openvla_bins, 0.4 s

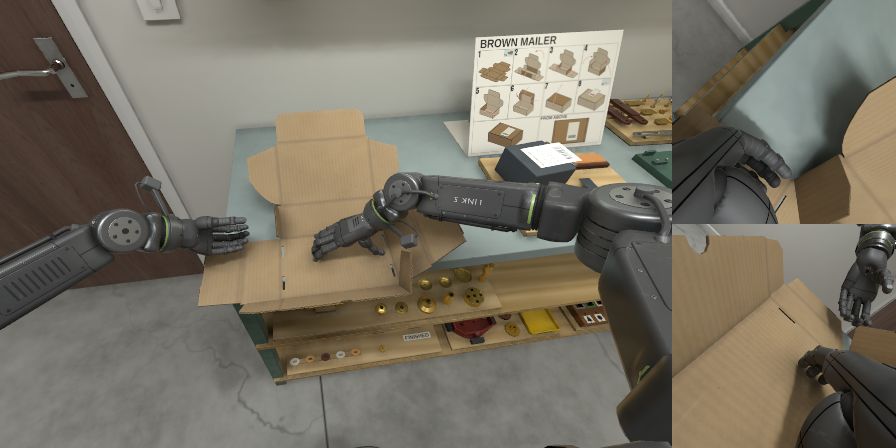R 27 72 662, -3 66 76, -99 6 -9, 81, tips 13 -31 89, 18 110 90, 4 110 92, -11 110 88, -26 106 69. L -186 3 609, 96 -13 24, 20 -29 -94, 49, tips 13 -8 105, 18 -70 105, 4 -70 105, -11 -71 102, -23 -72 92. Base. Head -8 49. Camera 544, 0 -66 -75

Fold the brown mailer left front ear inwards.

128 128 128 128 128 128 253 128 129 128 128 128 128 128 129 127 128 128 128 128 128 128 116 147 118 161 101 154 157 128 128 128 128 128 128 128 128 128 128 128 128 128 128 128 128 128 128 128 128
